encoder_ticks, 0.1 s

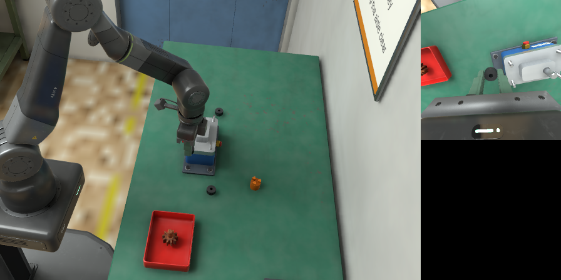R joints -33 35 96 0 49 -142, 474 186 130, 1 0 -100, 9 100 0, 26. Torso joints 513. Base. Camera 591 -696 1175, -4 66 -75, 99 14 6
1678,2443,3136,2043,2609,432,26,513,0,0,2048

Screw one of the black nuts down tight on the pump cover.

1634,2438,3096,2047,2656,272,0,512,0,0,2048
